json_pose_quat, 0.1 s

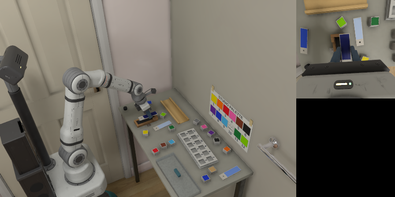R 540 80 873, 29 -3 -96, -9 -100 1, 32. Base. Camera -29 -1069 2022, 35 70 -63, 87 -50 -7
{"arm": {"position": [0.540, 0.080, 0.873], "rotation": [0.009, 0.988, -0.044, 0.148], "gripper": 0.032}, "base": [0.000, 0.000, 0.000]}

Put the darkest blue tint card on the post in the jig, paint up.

{"arm": {"position": [0.545, 0.101, 0.875], "rotation": [0.006, 0.988, -0.043, 0.149], "gripper": 0.031}}
